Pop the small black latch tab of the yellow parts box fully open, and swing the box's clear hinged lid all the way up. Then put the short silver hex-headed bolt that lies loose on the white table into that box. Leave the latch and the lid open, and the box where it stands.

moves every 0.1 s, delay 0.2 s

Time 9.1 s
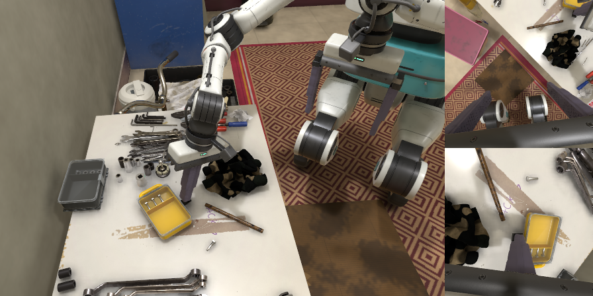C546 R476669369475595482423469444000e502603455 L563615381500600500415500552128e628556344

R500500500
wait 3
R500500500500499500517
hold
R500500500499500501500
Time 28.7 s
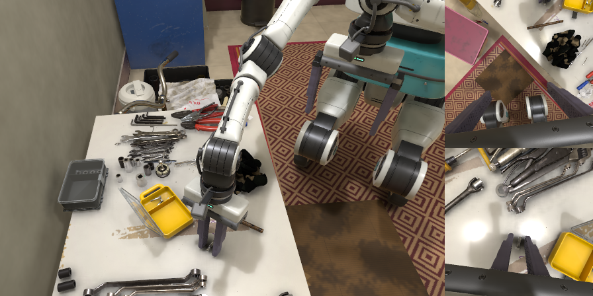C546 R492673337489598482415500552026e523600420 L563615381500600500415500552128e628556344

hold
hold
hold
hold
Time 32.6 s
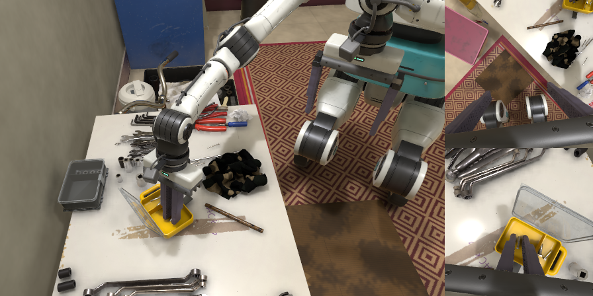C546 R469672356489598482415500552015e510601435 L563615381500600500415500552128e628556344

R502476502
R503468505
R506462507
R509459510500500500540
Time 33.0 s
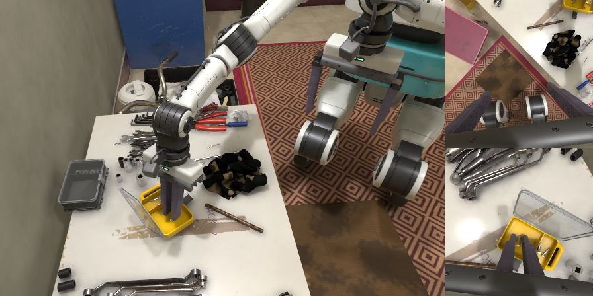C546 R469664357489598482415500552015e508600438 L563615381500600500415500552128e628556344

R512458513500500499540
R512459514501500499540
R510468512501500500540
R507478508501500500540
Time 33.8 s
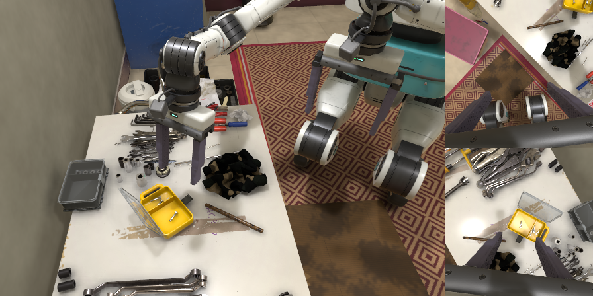C546 R476638364489598482415500553097e503597445 L563615381500600500415500552128e628556344

hold
R499500500500500500500
hold
hold
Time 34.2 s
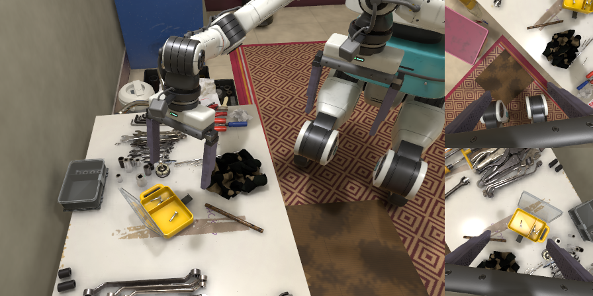C546 R476638364489598482415500553128e503597445 L563615381500600500415500552128e628556344

hold
hold
hold
hold
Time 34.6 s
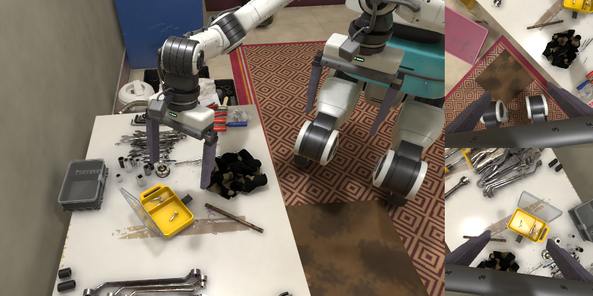C546 R476638365489598482415500552128e503597445 L563615381500600500415500552128e628556344

hold
hold
hold
hold
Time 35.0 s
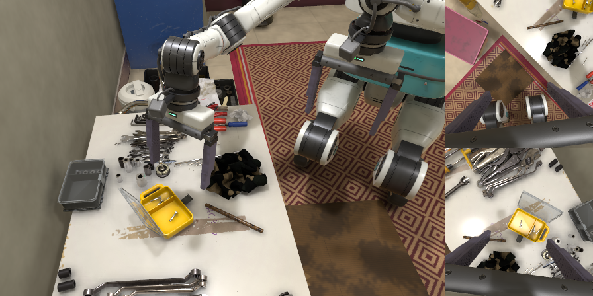C546 R476638364489598482415500552128e503597445 L563615381500600500415500552128e628556344

done
